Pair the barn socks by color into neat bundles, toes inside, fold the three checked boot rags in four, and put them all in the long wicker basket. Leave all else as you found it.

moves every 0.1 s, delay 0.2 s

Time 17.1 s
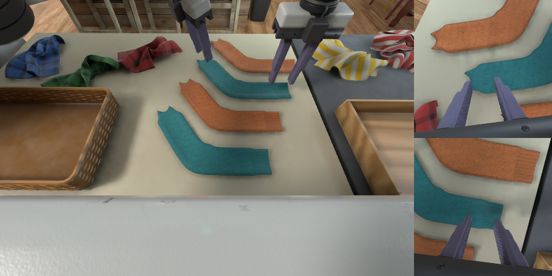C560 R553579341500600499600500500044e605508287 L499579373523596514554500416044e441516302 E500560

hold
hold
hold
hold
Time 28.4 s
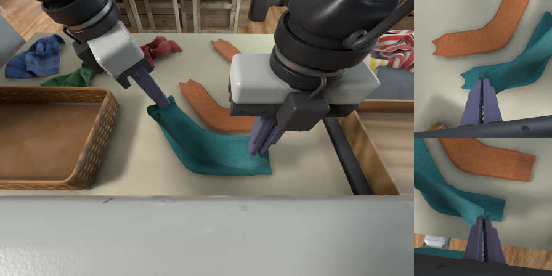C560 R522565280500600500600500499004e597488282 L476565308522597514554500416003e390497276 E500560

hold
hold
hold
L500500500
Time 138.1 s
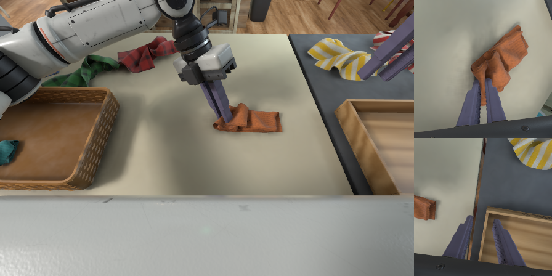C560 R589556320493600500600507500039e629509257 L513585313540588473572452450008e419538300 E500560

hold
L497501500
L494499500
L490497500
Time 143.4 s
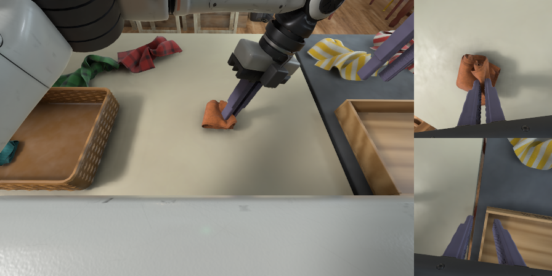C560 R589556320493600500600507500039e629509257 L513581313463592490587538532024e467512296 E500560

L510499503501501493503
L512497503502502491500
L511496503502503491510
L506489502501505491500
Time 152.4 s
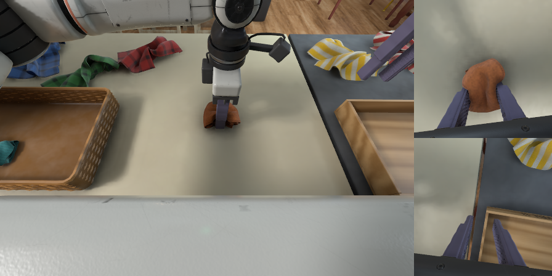C560 R589556320493600500600507500039e629509257 L509587315500600500496500400043e435521303 E500560

L500500500500500500497
hold
L500500500500500500497
hold
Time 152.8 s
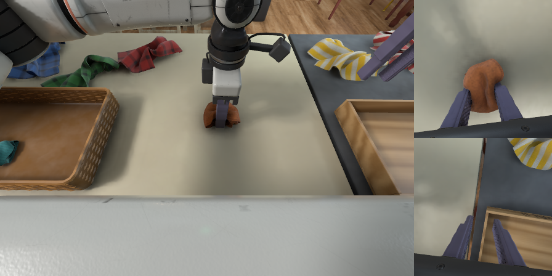C560 R589556320493600500600507500039e629509257 L509587315500600500496500400038e435521303 E500560

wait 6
L499496500
L498490500
L497485500
L497482500
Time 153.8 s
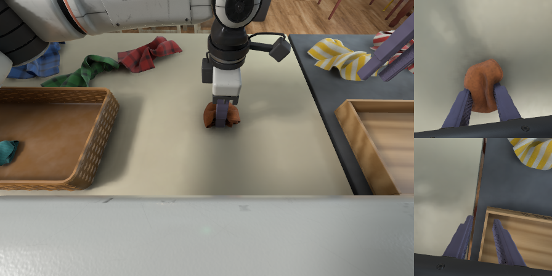C560 R589556320493600500600507500039e629509257 L509585315500600500496500400035e435520303 E500560

L496480500
L496479500
L495481500
L493482500e494487497
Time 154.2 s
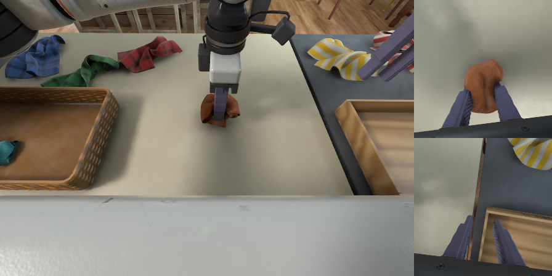C560 R589556320493600500600507500039e629509257 L507577315500600500496500400035e433516302 E500560

L488483499e491489497
L482485497e483492496
L476486496
L471485495
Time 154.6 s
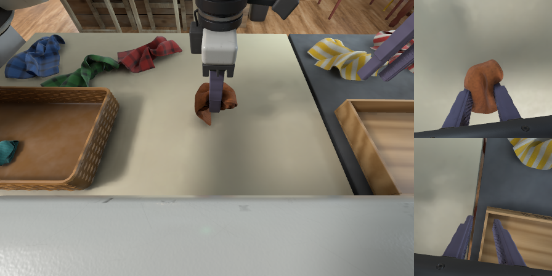C560 R589556320493600500600507500039e629509257 L503569315500600500496500400035e429512301 E500560

L468486494
L465487493
L464488492
L463489492e468496486
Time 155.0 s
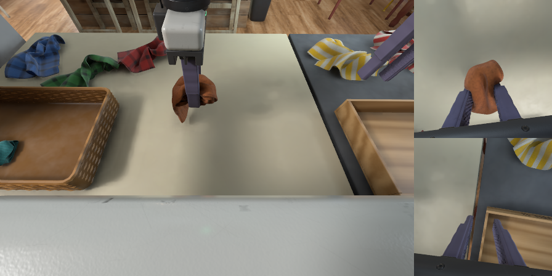C560 R589556320493600500600507500039e629509257 L490563312500600501496501400035e416510297 E500560

L463491493e467488481
L463493492e468489479
L463496491e469498480
L462499490499499501500
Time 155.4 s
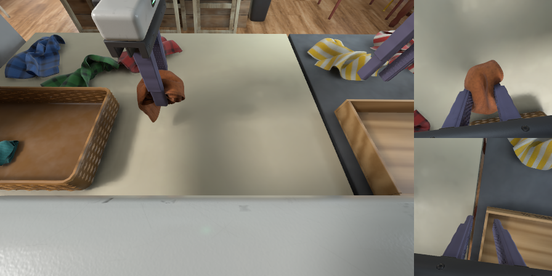C560 R589556320493600500600507500039e629509257 L474559309500600501496501400035e401507289 E500560

L461501490
L461501490500499500500
L460500489500499500500
L459500488500499501500
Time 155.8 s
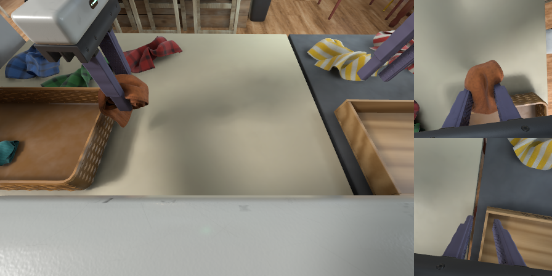C560 R589556320493600500600507500039e629509257 L457559305500600500497500400035e386511279 E500560

L460501488499499501500
L461501488499499501500
L463501488
L465502488500499501500
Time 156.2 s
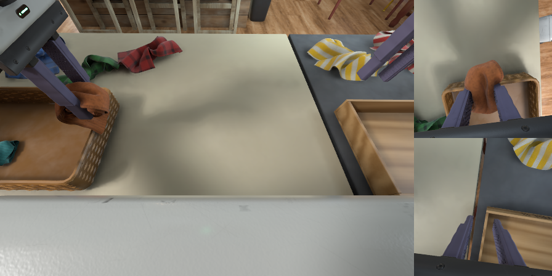C560 R589556320493600500600507500039e629509257 L439559299500600500499500400035e374515265 E500560

L467507487
L468512486
L469516486
L471519486
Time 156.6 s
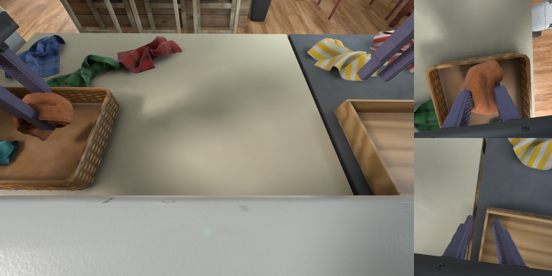C560 R589556320493600500600507500039e629509257 L424561294500600501500501400035e367521249 E500560

L475520488
L480520490
L487519493
L493517496
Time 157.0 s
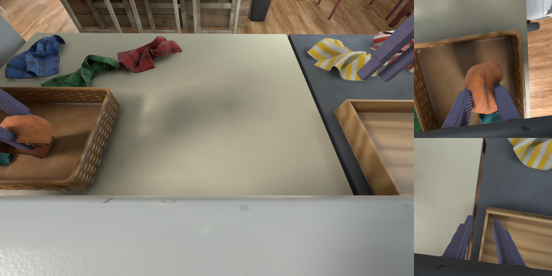C560 R589556320493600500600507500039e629509257 L412569288500600501500501400035e363525234 E500560

L495517497500500500500
L496518497
L496517498
L497515498
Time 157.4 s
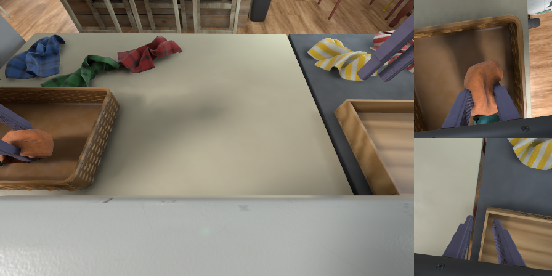C560 R589556320493600500600507500039e629509257 L409577286500600500500500400035e363527228 E500560

L498512498
L498509499
hold
L500501500
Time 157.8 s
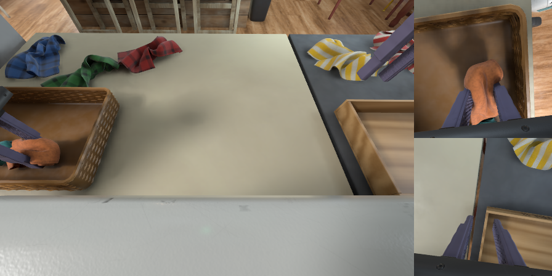C560 R589556320493600500600507500039e629509257 L407584285500600500500500400035e363527226 E500560

L500500500
hold
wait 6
L501495500
L501488500
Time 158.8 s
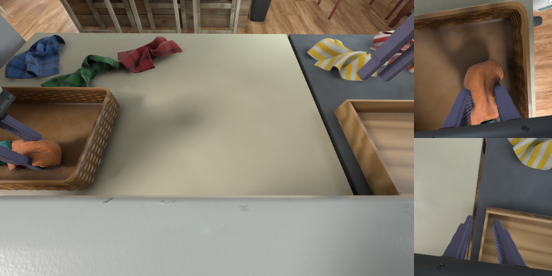C560 R589556320493600500600507500039e629509257 L407584285500600500500500400035e363527226 E500560

L501483501
L502480502
L502478501
L502477501
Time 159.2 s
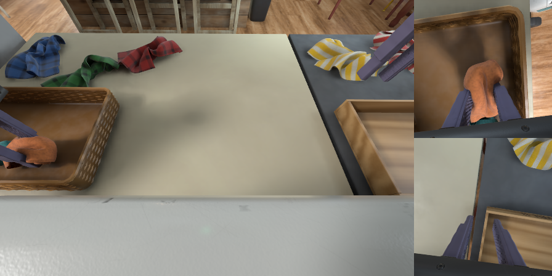C560 R589556320493600500600507500039e629509257 L408579285500600501500501400035e363527228 E500560

L503478501
L504481502
L507486502
L512489503
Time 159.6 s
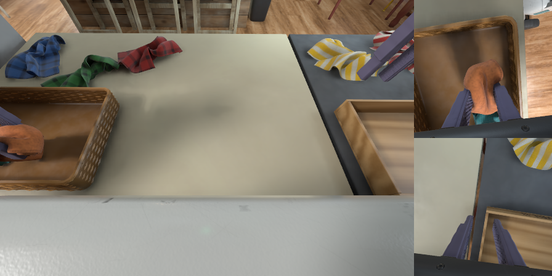C560 R589556320493600500600507500039e629509257 L409569286500600501500501400035e363526232 E500560

L517491503
L520491503
L521492503e505492521
L521493503e506489520
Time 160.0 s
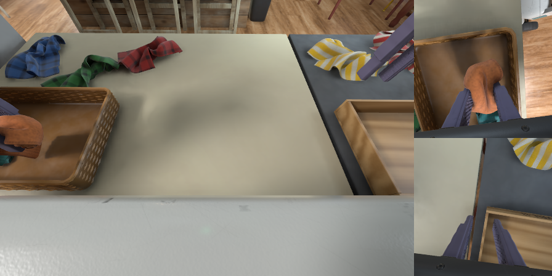C560 R589556320493600500600507500039e629509257 L415564287499600501500501400035e364524241 E500560

L517494503e505493517
L513495502e504496513
L507498501
hold
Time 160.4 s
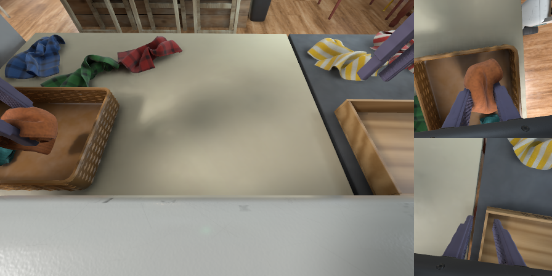C560 R589556320493600500600507500039e629509257 L423561288499600500500500400035e366520248 E500560

hold
hold
hold
hold
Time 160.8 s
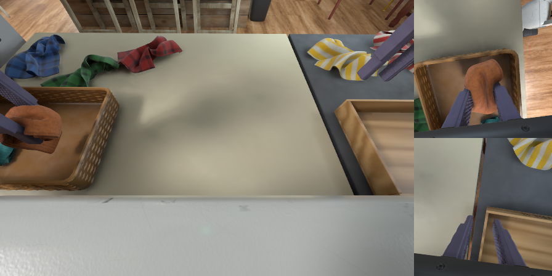C560 R589556320493600500600507500039e629509257 L424561289500600500500500400035e367520249 E500560

hold
hold
hold
hold
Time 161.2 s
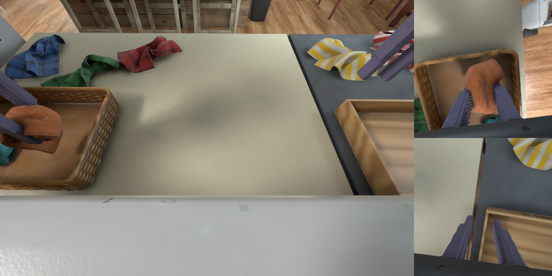C560 R589556320493600500600507500039e629509257 L424561289500600500500500400035e367520249 E500560

hold
hold
hold
hold
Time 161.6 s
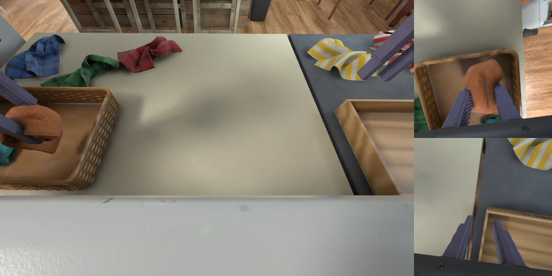C560 R589556320493600500600507500039e629509257 L424561289500600500500500400035e367520249 E500560

hold
hold
hold
hold
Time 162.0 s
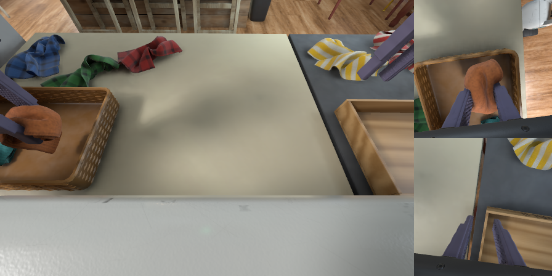C560 R589556320493600500600507500039e629509257 L424561289500600500500500400035e367520249 E500560

hold
hold
hold
hold
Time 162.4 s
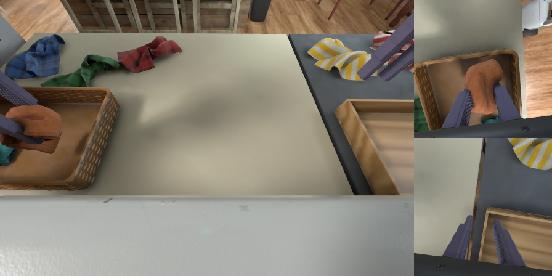C560 R589556320493600500600507500039e629509257 L424561289500600500500500400035e367520249 E500560

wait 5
L500503501
L499506501
L497509502
L497510502
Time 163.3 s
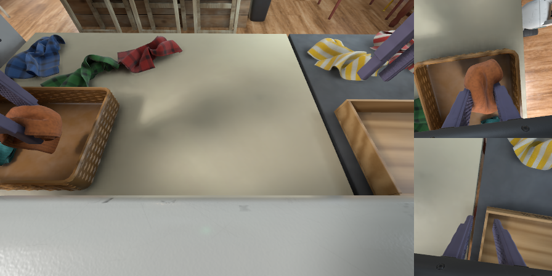C560 R589556320493600500600507500039e629509257 L424562289500600500500500400035e366521248 E500560

L497511502
L496511503
L494510503
L492509502
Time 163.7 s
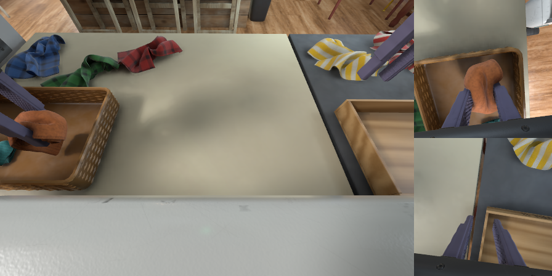C560 R589556320493600500600507500039e629509257 L423566290500600500500500400035e366522246 E500560

L490509502
L488509502
L487509501
L487509501
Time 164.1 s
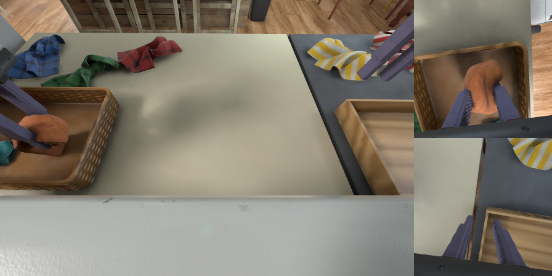C560 R589556320493600500600507500039e629509257 L419570291500600500500500400035e365524242 E500560

L488509500
L488509500
L488509500
L488509500
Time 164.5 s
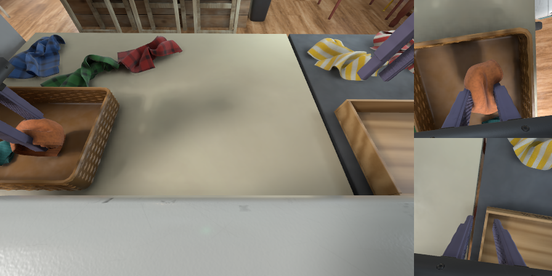C560 R589556320493600500600507500039e629509257 L413574291500600500500500400035e363526237 E500560

L489508500
L490508500
L491508500
L492508499
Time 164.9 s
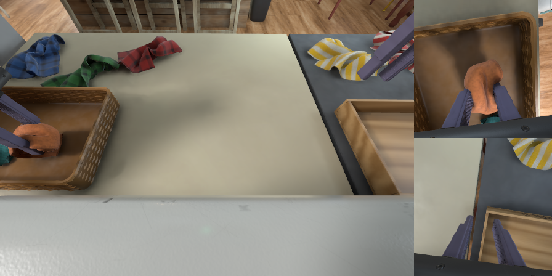C560 R589556320493600500600507500039e629509257 L408578291500600500500500400035e363527233 E500560

L493508498
L493508497
L495507497
L496505497
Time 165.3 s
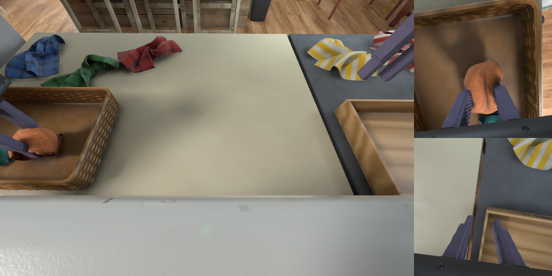C560 R589556320493600500600507500039e629509257 L405582290500600500500500400035e363527229 E500560

L498503496
L500502494
L502501493
L502500492
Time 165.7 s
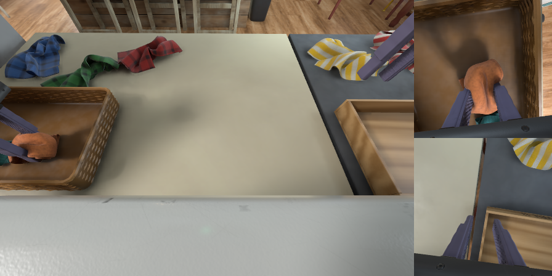C560 R589556320493600500600507500039e629509257 L403584289500600501500501400035e363527226 E500560

L502500493
L501501494
hold
L500500499
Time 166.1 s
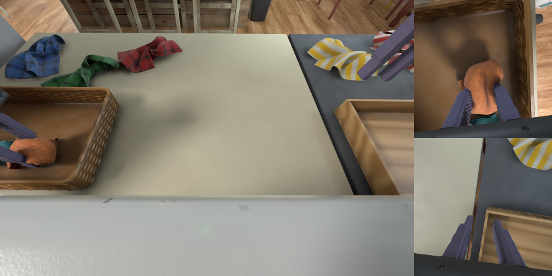C560 R589556320493600500600507500039e629509257 L404584286499600501500501400035e363528224 E500560

hold
hold
L500498500500500500505
L500496500500500500527
hold
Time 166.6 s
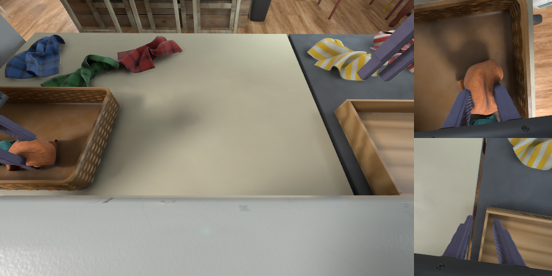C560 R589556320493600500600507500039e629509257 L404584285500600500500500400035e363528223 E500560

hold
L500499500
hold
hold
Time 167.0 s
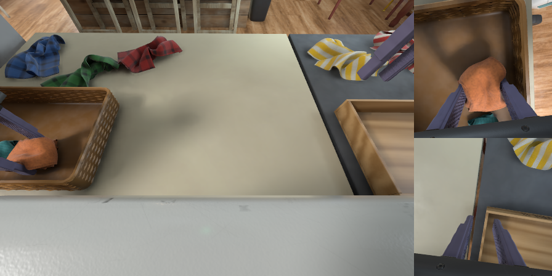C560 R589556320493600500600507500039e629509257 L404583285499600500500500400062e363527223 E500560

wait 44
L500500500500500500522
hold
hold
hold
hold
hold
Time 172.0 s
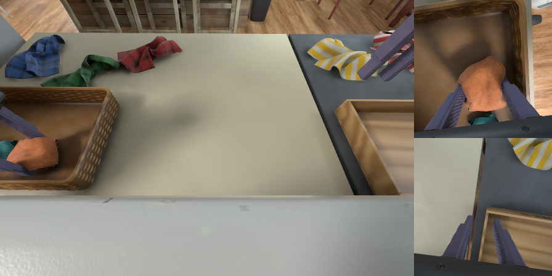C560 R589556320493600500600507500039e629509257 L404583285500600500500500400084e363527224 E500560

L500499501
L501493502501500500500
L501486503502499499500
L501479504502499499500
L500475505503499500503
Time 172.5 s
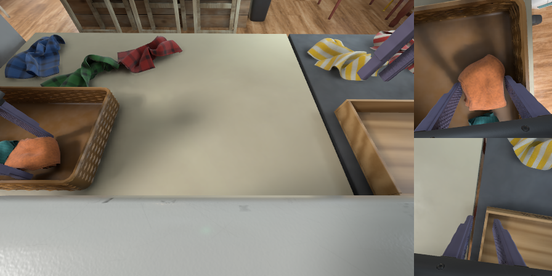C560 R589556320493600500600507500039e629509257 L405581286500600502500502400084e363527224 E500560

L501472506503499500500
L502470506502499499500
L502471507502499499500
L501474506503499500504
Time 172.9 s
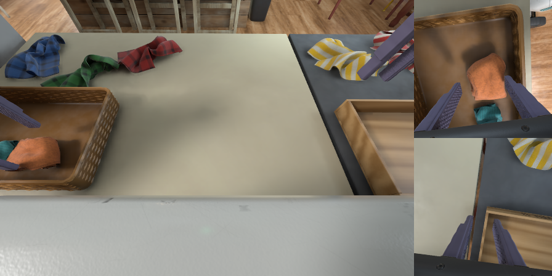C560 R589556320493600500600507500039e629509257 L405569288501600506502506400084e363526227 E500560

L501478505503499500500
L501484503502499499500
L500492502
hold
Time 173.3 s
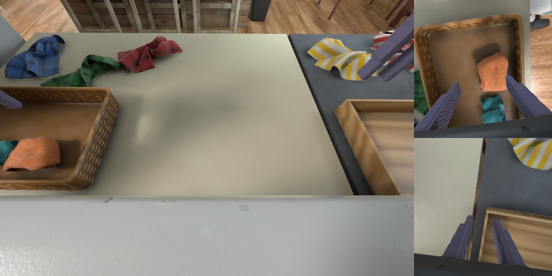C560 R589556320493600500600507500039e629509257 L405558290501599510503510401088e363525231 E500560

L500500500
hold
L500500501500501501494
R498500500500504500500 L501500508501505502500
R495500499500508499500 L503499515502510502489
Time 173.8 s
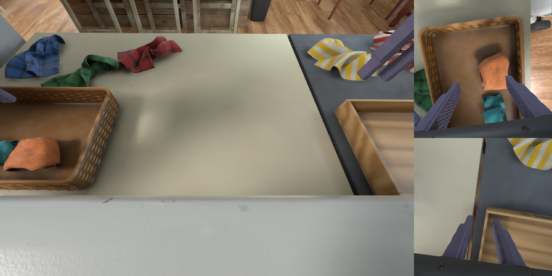C560 R589556320493600500600507500039e629509257 L405557291502599510504510401088e363525232 E500560

R492501498500510499500 L504499521503512502500
R491501498500510500497 L504499526503512503495
R489501498499510500500 L505498531503511503500e506492524
R488501497499509500500 L506498535503512503494e506492525
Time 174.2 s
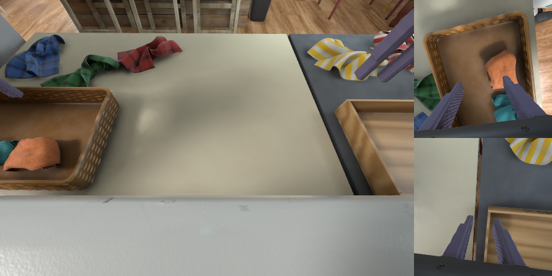C560 R586556320494600501599506488039e629508258 L407557298500599513489513401072e364524239 E500560

R487501497500509499500 L506497538503512503500e507493526
R486500497500510499500 L507498540503512503495
R485501497499510500500e496494504 L507498541503511503500
R484501496499510500500e496492503 L507498541503511503494
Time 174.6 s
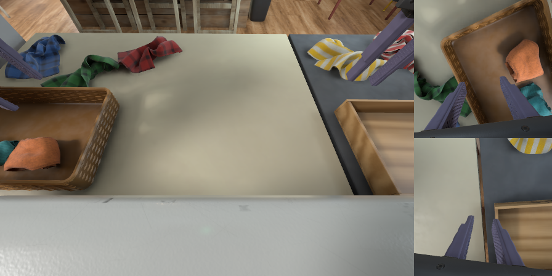C560 R581557318495600501596505473036e627507259 L409556314498599517471515406061e367520251 E500560

R483501496500509500500 L507498542504512502500
R482501496500509500497 L507498541504512502495
R482501496500510500500 L506499538503512503500
R483501495499510499500 L506500536503512503496
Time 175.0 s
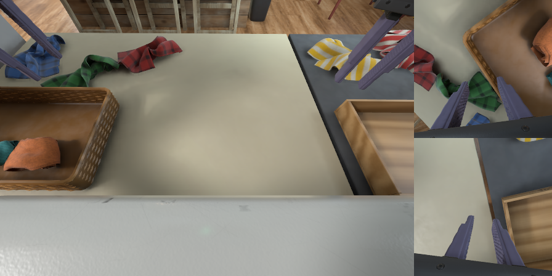C560 R574557317496600501591504459036e625504262 L412555332498598521454517413050e373519264 E500560

R482501496499509500500 L506502534503511503500
R482501496500509500500 L506506533502511504497
R482501496500510500500 L507509532502512504500
R483501496499510500497 L508511533502512504497e516499518
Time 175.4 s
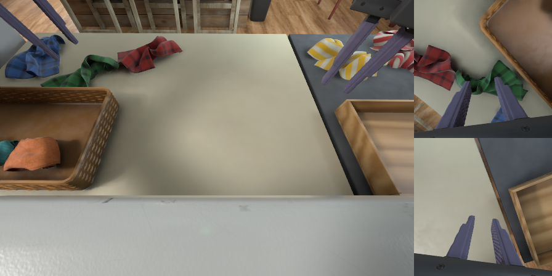C560 R566558315497600501584503446033e623501265 L415556347497597524438517423043e380518274 E500560

R483501496499509500500 L507514534502511504500e517499518
R484501496500509499500 L508515534502511504496
R484501496500510499500 L508516533501512504500
R485501496500510500500 L507517532501512504497
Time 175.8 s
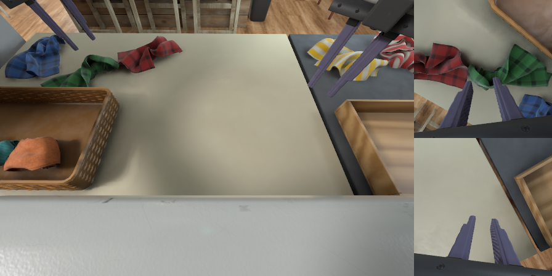C560 R558558313498600501575502434030e619498268 L418561362496597526425514436036e388518282 E500560

R487501497500510500500e492492504 L507516531502511504500
R488500497499509500497e491491504 L507515528502511504496
R489500498499509500500 L506514525502511504500
R490501498500510500496 L505513522502511504497
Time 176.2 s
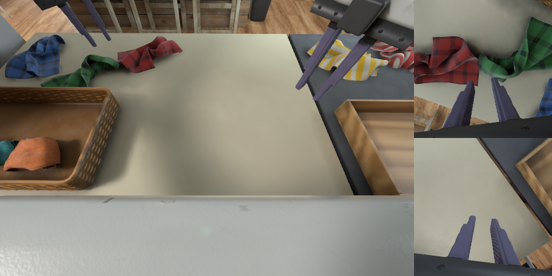C560 R552559311499600501564501423030e615495271 L421568375495596527414509450029e398520290 E500560

R492500498500510500500 L504510518501512504500
R494500498500509500500 L503507514501511504500
R497500500500505500500 L502504508501506503500
R499500500 L500501503501502501500
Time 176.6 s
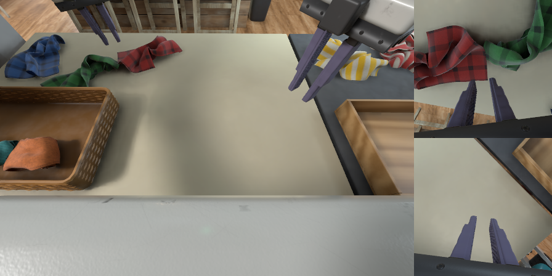C560 R548559311500600500552500415026e613493272 L423573384494595529406504466026e405522294 E500560

hold
R500500500500500500500 L500500500
hold
L499504501500499500500
